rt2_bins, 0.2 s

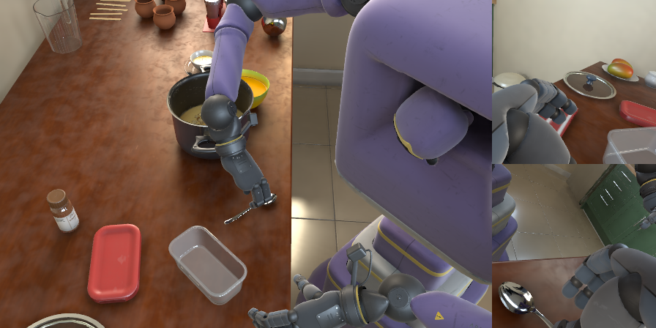R 336 -274 806, 0 0 -100, 13 99 0, 24, tips 17 20 105, 26 60 106, 7 60 106. L 481 -38 864, 5 -82 -57, -100 -6 0, 83, tips 17 11 104, 26 -92 107, 7 -92 107. Camera 768 208 1597, -45 -52 -73, -76 65 0

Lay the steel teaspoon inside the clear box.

0 128 128 128 127 128 129 182 128 128 128 128 128 128 128 128 128 128 128 128 128 128 128 0 128 128 128 128 128 128 128 128 128
